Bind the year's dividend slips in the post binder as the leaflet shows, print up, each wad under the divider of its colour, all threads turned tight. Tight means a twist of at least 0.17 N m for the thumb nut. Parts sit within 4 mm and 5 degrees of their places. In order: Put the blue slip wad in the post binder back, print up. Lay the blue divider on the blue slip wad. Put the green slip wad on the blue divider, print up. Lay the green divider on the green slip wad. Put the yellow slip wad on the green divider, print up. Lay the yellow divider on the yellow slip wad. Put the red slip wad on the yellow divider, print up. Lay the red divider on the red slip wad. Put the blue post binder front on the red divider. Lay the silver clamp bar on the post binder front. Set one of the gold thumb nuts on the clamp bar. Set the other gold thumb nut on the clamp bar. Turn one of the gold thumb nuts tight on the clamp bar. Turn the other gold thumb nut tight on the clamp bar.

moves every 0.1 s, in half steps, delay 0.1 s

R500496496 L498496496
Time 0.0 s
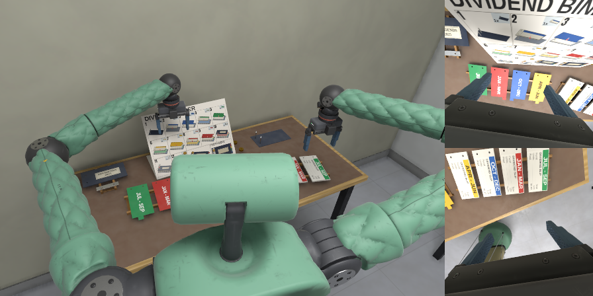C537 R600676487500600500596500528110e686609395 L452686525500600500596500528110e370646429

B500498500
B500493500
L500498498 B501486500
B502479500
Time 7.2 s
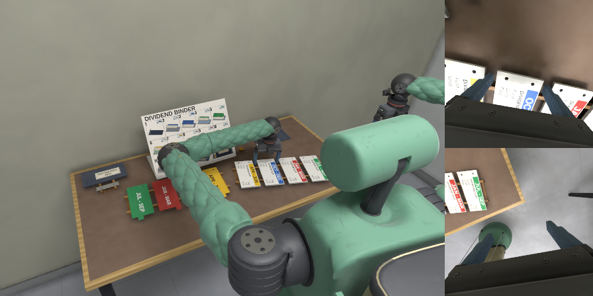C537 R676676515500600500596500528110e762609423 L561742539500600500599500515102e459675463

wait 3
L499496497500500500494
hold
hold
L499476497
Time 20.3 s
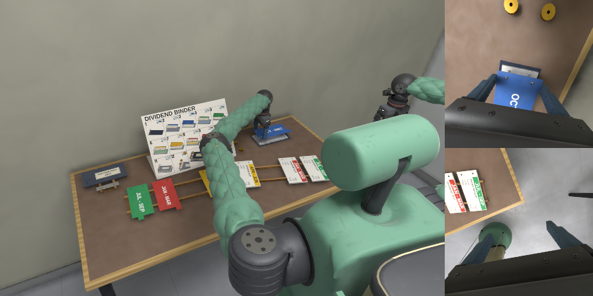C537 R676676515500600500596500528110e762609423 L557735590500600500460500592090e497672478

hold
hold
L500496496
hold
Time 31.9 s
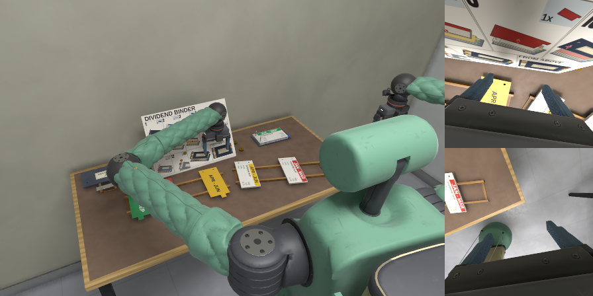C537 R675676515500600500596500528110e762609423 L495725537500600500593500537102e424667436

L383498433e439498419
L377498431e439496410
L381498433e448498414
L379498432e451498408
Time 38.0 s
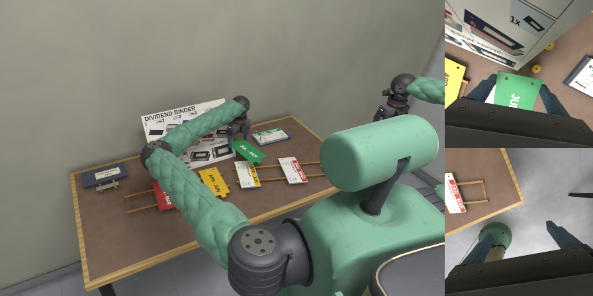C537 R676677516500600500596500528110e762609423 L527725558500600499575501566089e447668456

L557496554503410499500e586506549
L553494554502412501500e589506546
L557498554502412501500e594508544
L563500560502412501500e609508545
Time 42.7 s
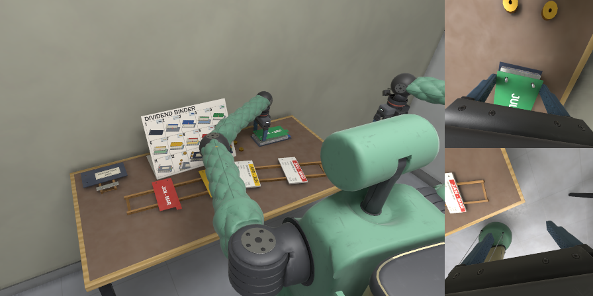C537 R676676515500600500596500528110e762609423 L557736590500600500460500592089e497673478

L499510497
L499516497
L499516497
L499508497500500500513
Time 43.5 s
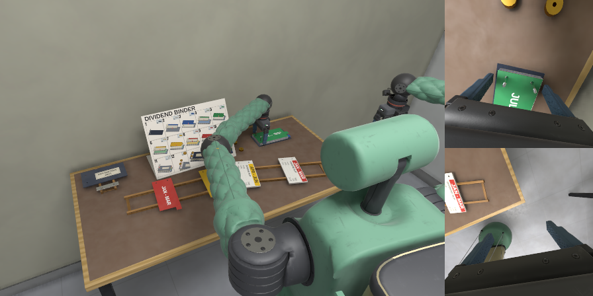C537 R676676515500600500596500528110e762609423 L557741590500600500461500592102e498675477

hold
L497476497
L498452495501502498500
L492428483501516498500
L484422467500534500500e470468498
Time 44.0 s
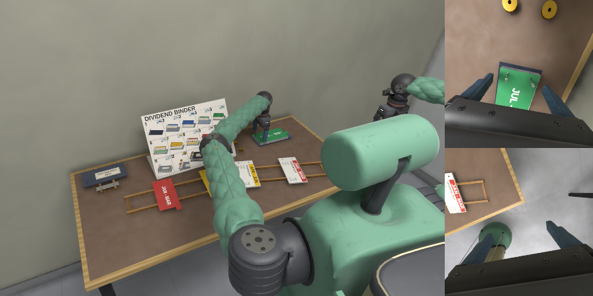C537 R676676515500600500596500528110e762609423 L557734590500600500462500593102e497673478

L477444448500556500500e449478491
L472476435500572500500e439498484
L468496429498580499500e435508478
L469498427498584499500e438508477
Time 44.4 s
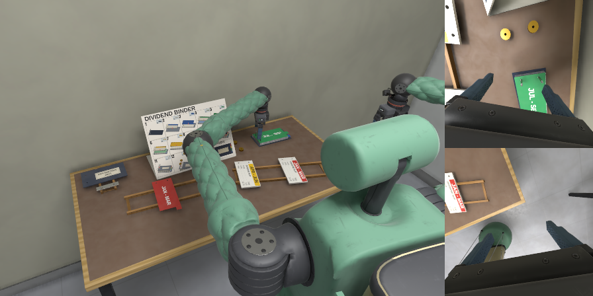C537 R675676515500600500596500528110e762609423 L552725578500600501506499600102e482668474

L470500428498582499500e441510474
L470500428500582500500e445506476
L468498429500580500500e446504474
L468498429498580499500e448504473
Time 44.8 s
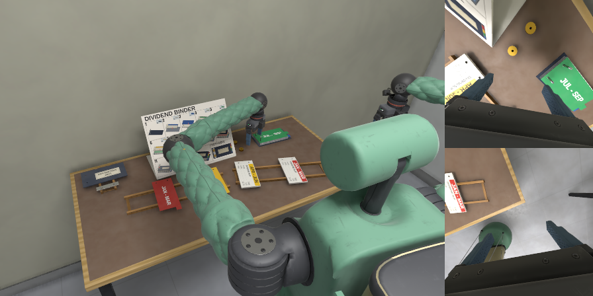C537 R676676515500600500596500528110e762609423 L545725563500600501563500578102e465668467

L466504422498582499500e447508470
L465512419498578499500e445510465
L463528416498560499500e443518460
L464540419500540500500e448524460
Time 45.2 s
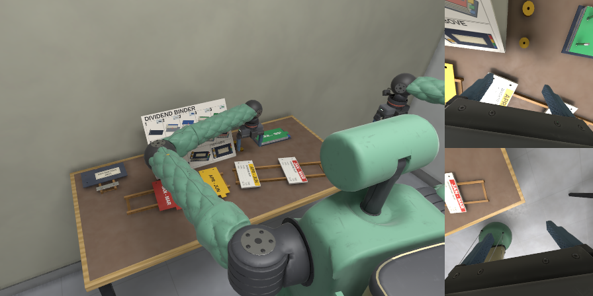C537 R675676515500600500596500528110e762609423 L538727547500600500596500530102e450668458

L472540435499522502500
L483526460497508501500
L492516479498502499500
hold
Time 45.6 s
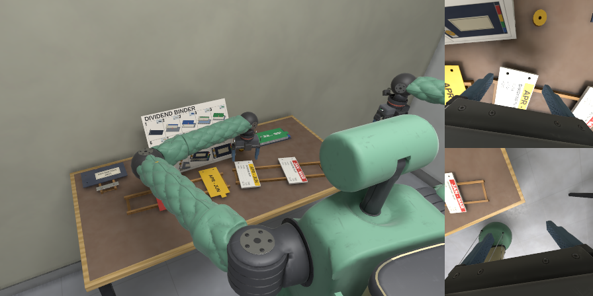C537 R676676515500600500596500528110e762609423 L533735535500600500599500515102e440672451

hold
hold
L499510497
L499524497
L499530497
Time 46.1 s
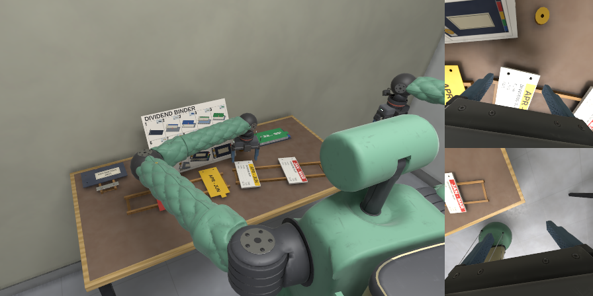C537 R676676515500600500596500528110e762609423 L533736535500600500599500515102e439673450

L498524499
L499514497
L499502497
hold
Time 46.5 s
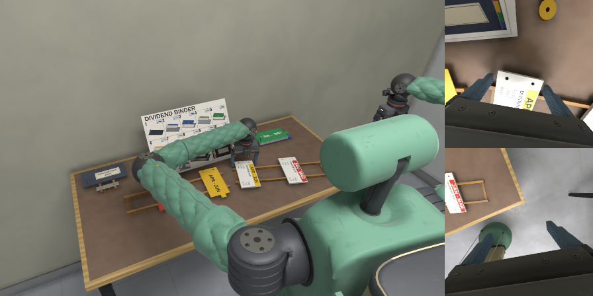C537 R675676515500600500596500528110e762609423 L533742535500600500599500515102e440676450

L498496499500502500483
hold
hold
hold
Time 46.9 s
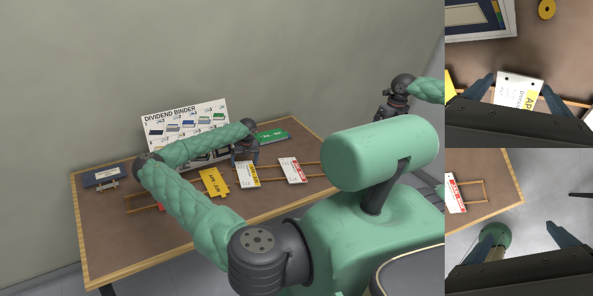C537 R676676515500600500596500528110e762609423 L533742535500600500599500514095e440676450

hold
hold
L499496497500498500494
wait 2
L499474497
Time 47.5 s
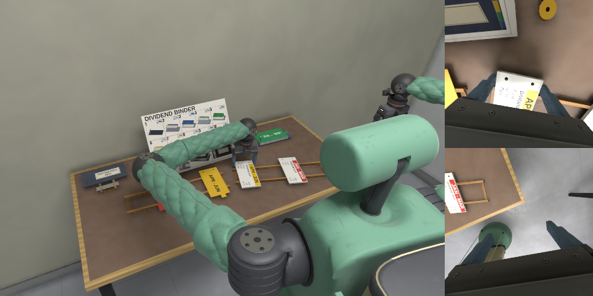C537 R676676515500600500596500528110e762609423 L533742535500600500599500515090e440676450

L500450500500498500500e505476509
L508424512500482500500e517464521
L517416527500462500500
L526440546500440500500
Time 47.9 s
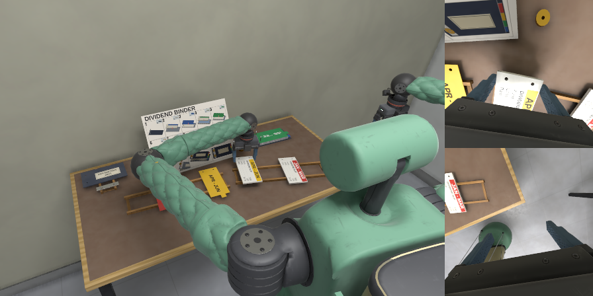C537 R675676515500600500596500528110e762609423 L533735535500600500598500518090e440671451

L532476557500424500500
L535496564500416500500e570508546
L535496565500414500500e572506545
L535494564502414501500e575506544
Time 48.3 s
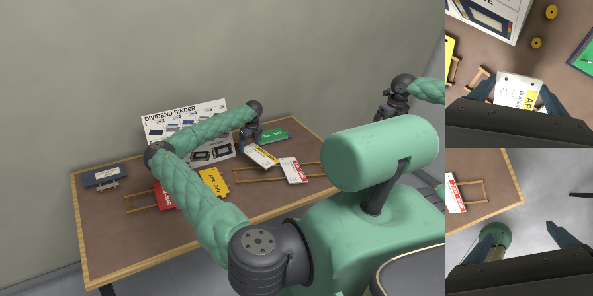C537 R676676515500600500596500528110e762609423 L540726548500600499574501568090e450669459

L536496562502414501500e579506543
L535496564502416501500
L536496566502416501500
L541502575503418499500
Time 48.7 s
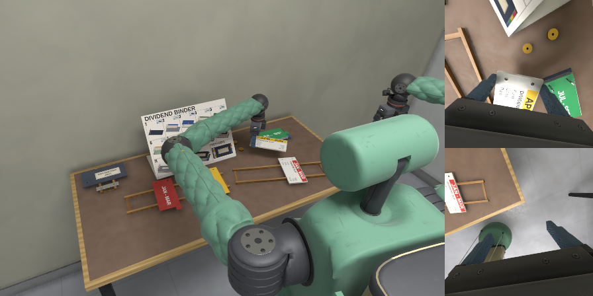C537 R676676515500600500596500528110e762609423 L548725563500600499517501599090e465670467

L547506586503426499500e620502544
L551510592502450501500
L551512592502472501500
L539512570
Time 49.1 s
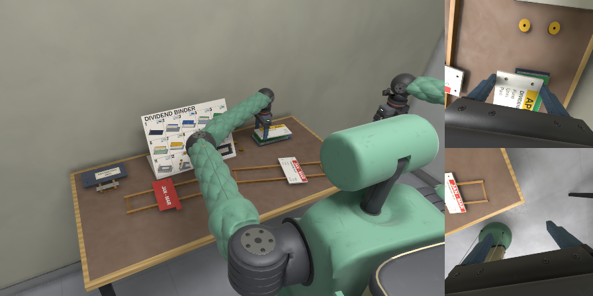C537 R676676515500600500596500528110e762609423 L558727582500600498465501594090e489670476

L526508546
L508502521
hold
hold
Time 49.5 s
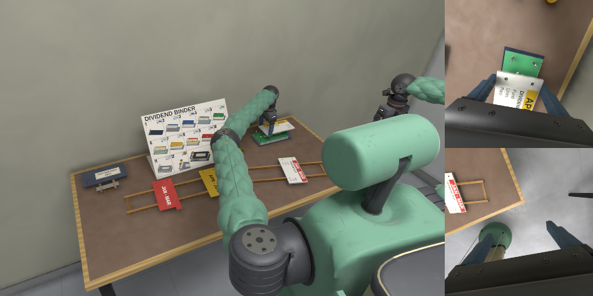C537 R676676515500600500596500528110e761608423 L565730594500600499460501592090e507669480

hold
L486498492
L470500485
L460500481
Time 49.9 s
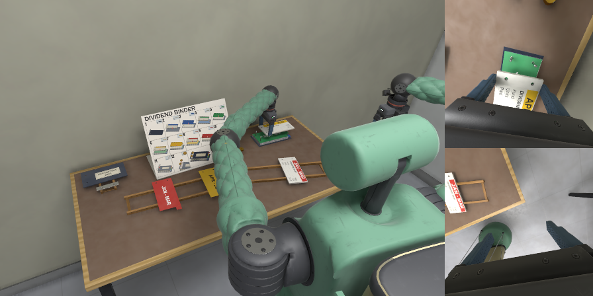C537 R675676515500600500596500528110e762609423 L564730593500600499461500592090e506670480

L467502481
L479506489
L493508495
L500510496e526504505
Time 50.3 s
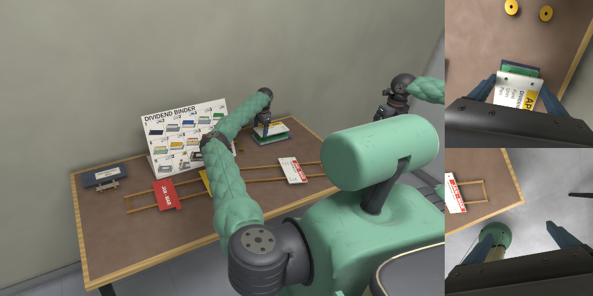C537 R675676515500600500596500528110e762609423 L557732590500600500461500592090e497672478

L500510496
L497508497
L496508498
hold
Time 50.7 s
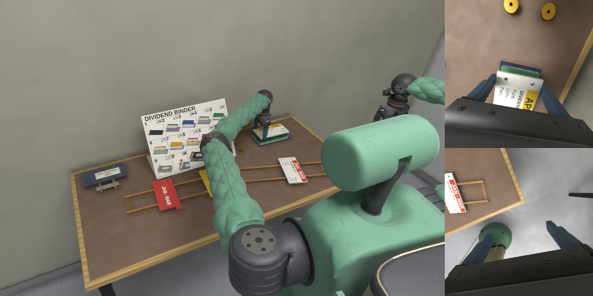C537 R676676515500600500596500528110e762609423 L557734590500600499461501592090e497672478

hold
L500496496
hold
L499498497
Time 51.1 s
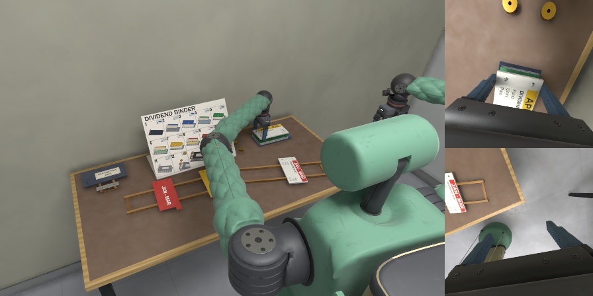C537 R676676515500600500596500528110e762609423 L557735590500600499461501592090e497673478

L499506497
L500514496
L500518496
L499516497501500498512
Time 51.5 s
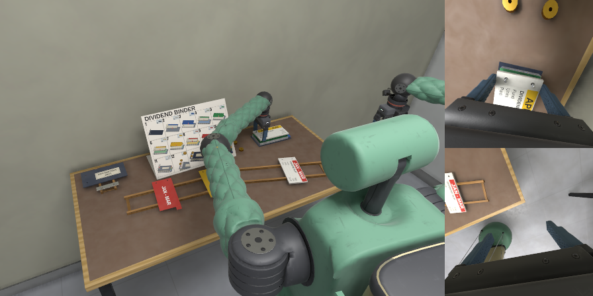C537 R676676515500600500596500528110e762609423 L557738590500600499461501592090e498674478

L499506497
hold
hold
hold
L499496497
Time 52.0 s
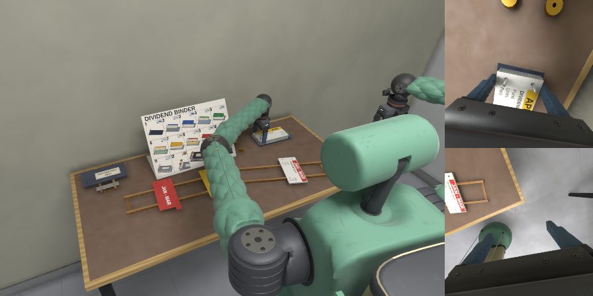C537 R676676515500600500596500528110e762609423 L557740590500600500461501592090e498675477

hold
hold
hold
hold
L499474497
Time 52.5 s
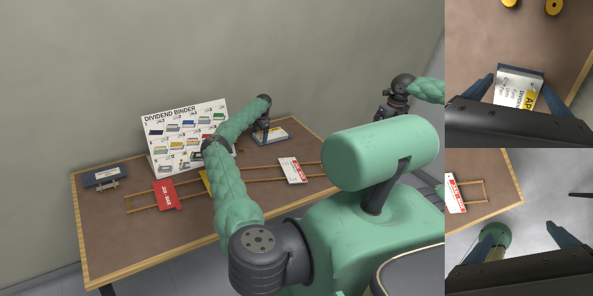C537 R676676515500600500596500528110e762609423 L557740590501600500461501592102e498675477

L494448493502504501500
L475428472502522501500e468470499
L453426449500542500500e428468486
L426450426498564499500
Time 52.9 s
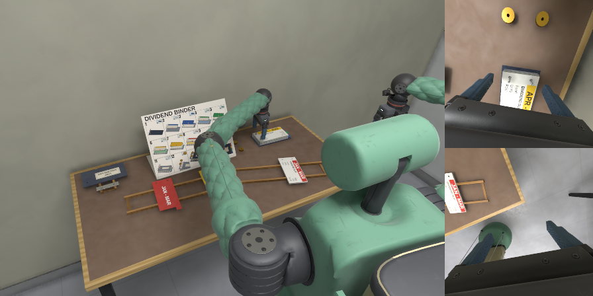C537 R676676515500600500596500528110e762609423 L554729587500600500471500596102e492671477

L409480408498580499500
L402498400498588499500e375510445
L405500402498586499500e386506441
L406498400498586499500e392504437
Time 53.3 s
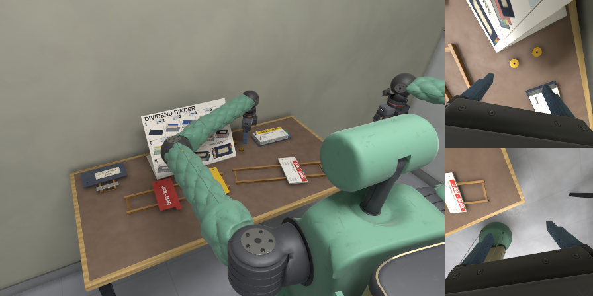C537 R675676515500600500596500528110e762609423 L537725570500600500522500598102e463669466

L403500397498588499500e392500429
L403498398500588500500
L404498401498582499500
L405500402497560501500
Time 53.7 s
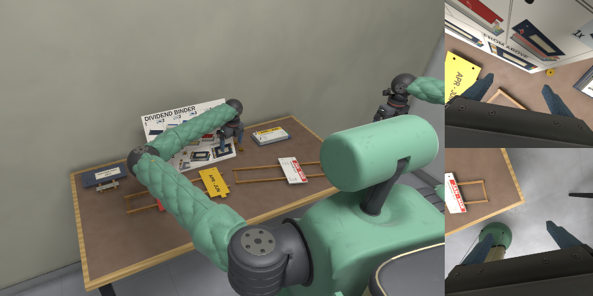C537 R676676515500600500596500528110e762609423 L514725546500600501581499558102e437668449

L406504404497538501500e421498417
L413524410498520499500
L428544425
L451552448
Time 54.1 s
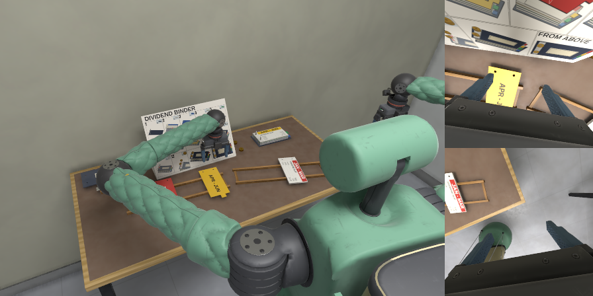C537 R675676515500600500596500528110e762609423 L495729526500600500593500536102e418668429

L470544469
L487522485
L496506494
hold
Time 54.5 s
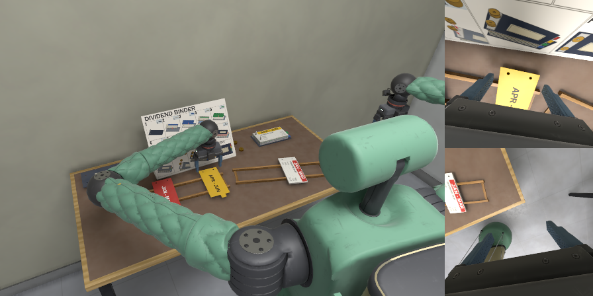C537 R676676515500600500596500528110e762609423 L490736521500600500593500536102e413672421

hold
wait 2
L500498500
L500498500
hold
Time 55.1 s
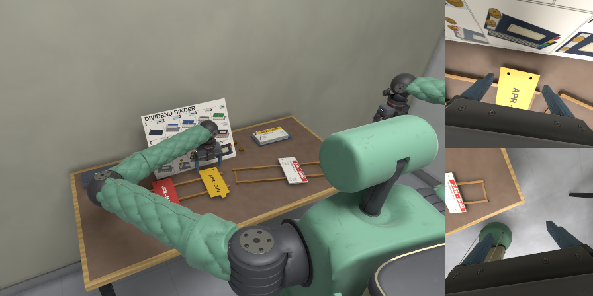C537 R675676515500600500596500528110e762609423 L490736521500600500593500536102e413672421

hold
L499510497
L499522497
L499528497e508512508
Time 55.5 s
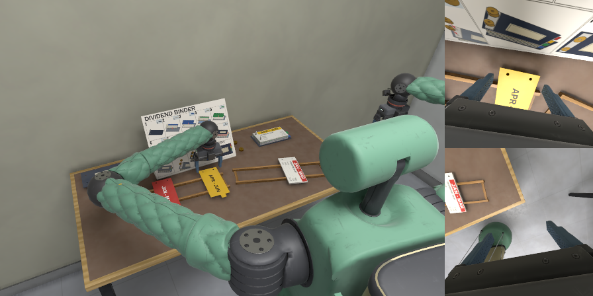C537 R676676515500600500596500528110e762609423 L490738521500600500593500536102e413673421

L498522499
hold
L499502497
L499498497500498500483
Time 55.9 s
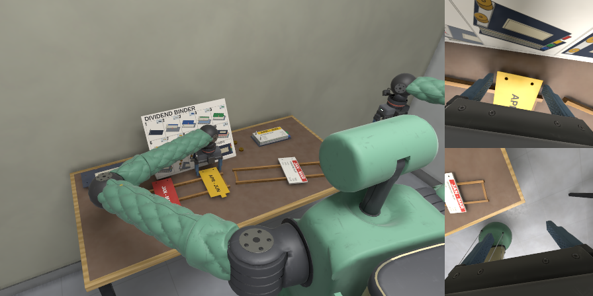C537 R675676515500600500596500528110e762609423 L490742521500600500593500536102e413674421

hold
hold
hold
hold
L499498497502500501494
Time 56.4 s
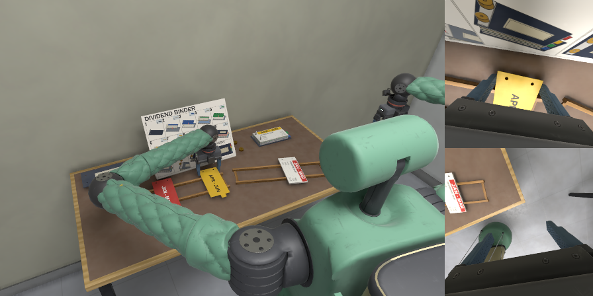C537 R675676515500600500596500528110e762609423 L490743521500600499593500537089e413675421

hold
hold
L499474497
L501448498500500500500
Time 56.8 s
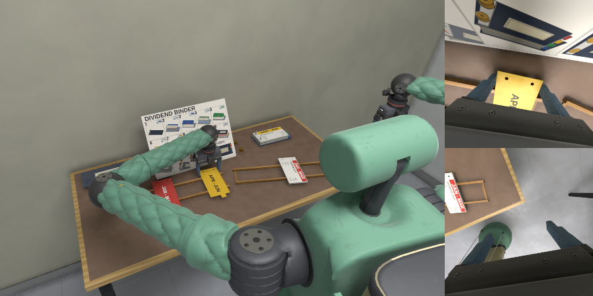C537 R675676515500600500596500528110e762609423 L490742521500600500593500537089e413675421

L514420497500494500500
L533410499500486500500e514466528
L567440516500466500500e537478555
L595476542500444500500e567502586
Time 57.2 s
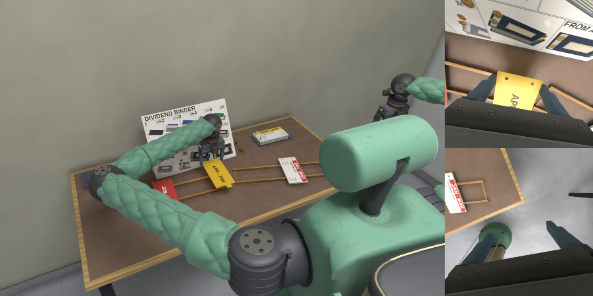C537 R675676515500600500596500528110e762609423 L493728521500600500591500542089e413669423

L601498568498434499500e586518599
L591498588500432500500e593512597
L585498594503430499500e599512593
L583496595503428499500e605510590
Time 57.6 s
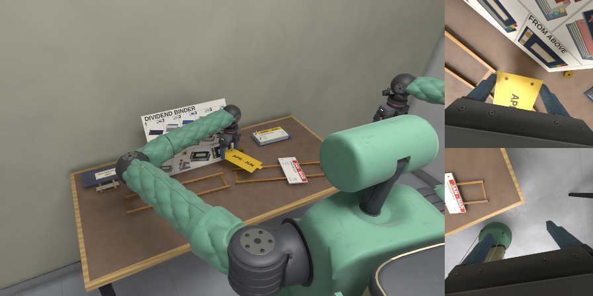C537 R676677516500600500596500528110e762609423 L516726538500600499557501582089e429669442

L585494596503428499500
L586494597502428501500
L586498599502428501500
L584500598502432501500e636502573
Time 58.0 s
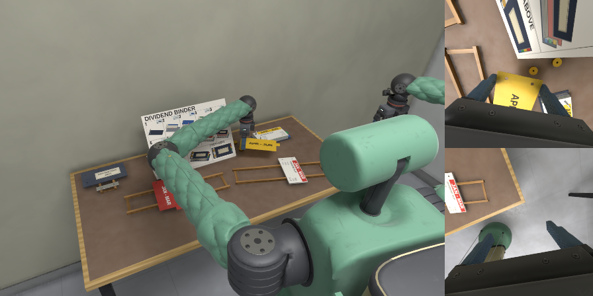C537 R676676515500600500596500528110e762609423 L535725559500600499506501600089e452671460

L584502598503440499500e643498567
L581504594504452500500e651500559
L578512591504468502500e663502552
L569516581504482502500e666502544
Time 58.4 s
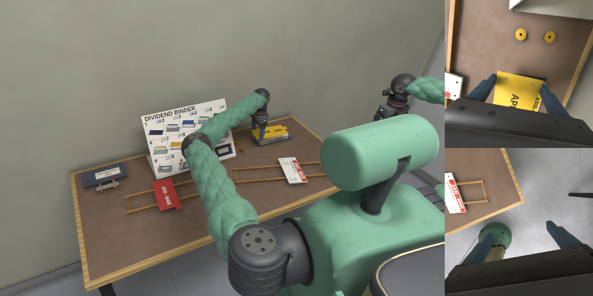C537 R676676515500600500596500528110e762609423 L554727581500600499465501594089e480670473

L550514559e639502530
L532508540
L510502517
L501498503
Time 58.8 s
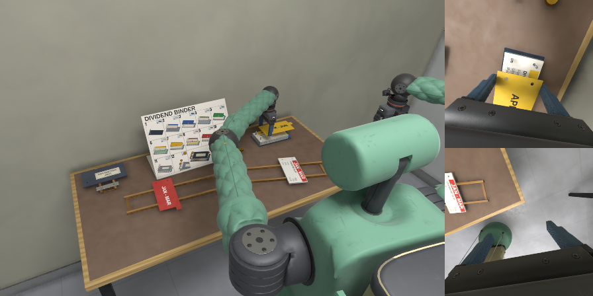C537 R676676515500600500596500528110e761608423 L565731593500600499460500592089e505669480

hold
hold
L484498491
L470502485
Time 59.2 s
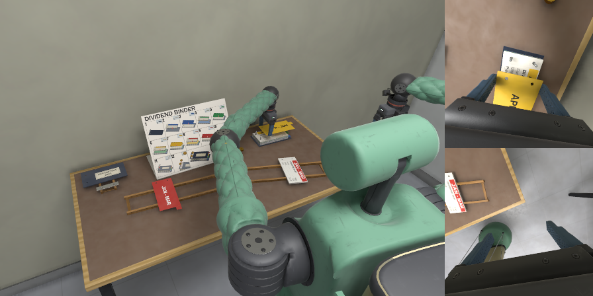C537 R676676515500600500596500528110e761608423 L565731593500600500460500592089e507669480

L460504482
L466502483499498497500
L479506489
L492510494500500500500
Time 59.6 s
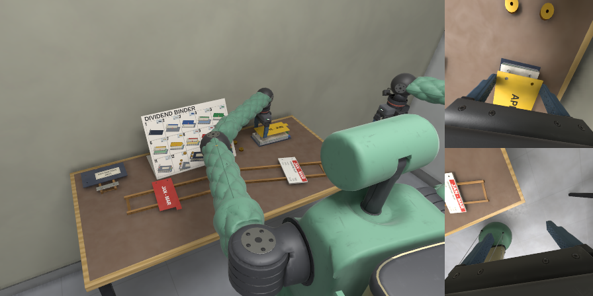C537 R675676515500600500596500528110e762608423 L558732591500600500460500592089e498671478

L502510496
L502510496
L499510497
L496508498
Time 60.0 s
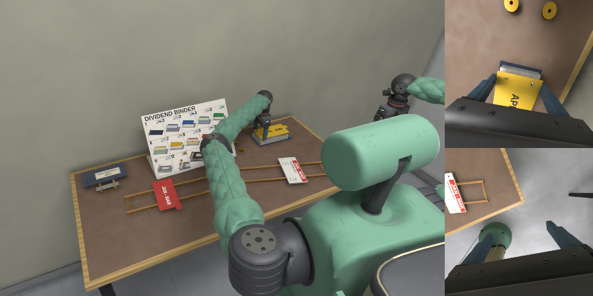C537 R676676515500600500596500528110e762609423 L557735590500600500460500592089e497673478

L497504497
hold
L497504497
hold
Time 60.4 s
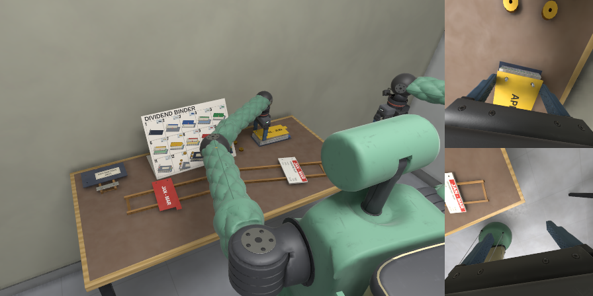C537 R676676515500600500596500528110e761608423 L557736590500600500460500592090e497674477

L499496497
L499502497
L499510497500500500512
L501508498
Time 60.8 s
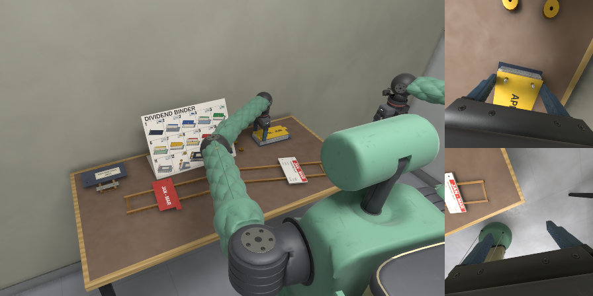C537 R676676515500600500596500528110e762609423 L557737590500600500460500592090e498675477

hold
L499498497
hold
hold
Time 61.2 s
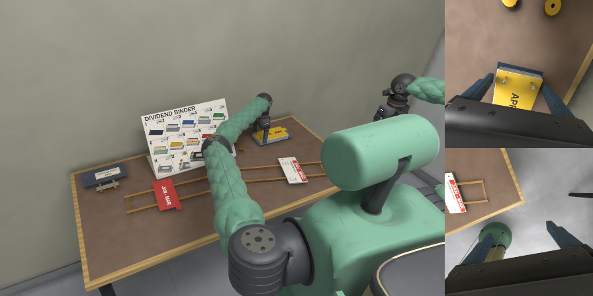C537 R676676515500600500596500528110e762609423 L557739591500600500460500592102e499675478

hold
hold
hold
L500494496
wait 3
L499478497e524486506
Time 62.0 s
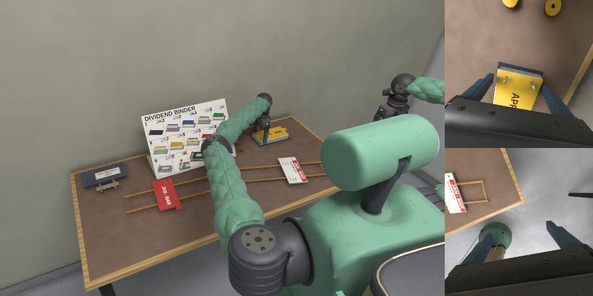C537 R676676515500600500596500528110e762609423 L557739590500600500460500592102e498675477

L501454494500504500500
L507434484500520500500
L516434468500538500500
L526454455500558500500
